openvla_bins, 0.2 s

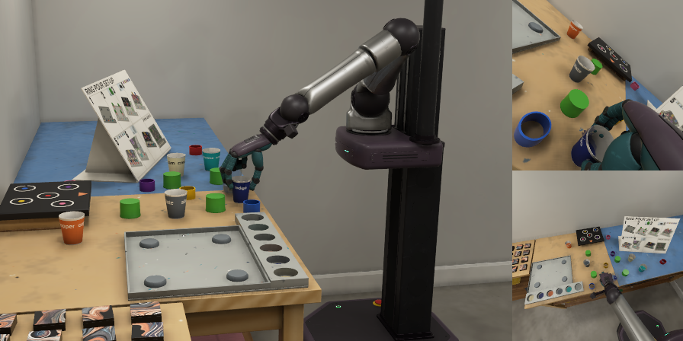R -40 35 1873, -15 96 24, -97 -10 -22, 40, tips 15 18 124, 24 73 125, 6 73 125, -10 42 58, -22 41 52. Base. Camera 1399, 1 -97 -25

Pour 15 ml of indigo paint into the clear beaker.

128 128 128 128 128 128 68 128 128 128 128 128 128 128 128 128 128 128 128 128 128 128 128 128 128
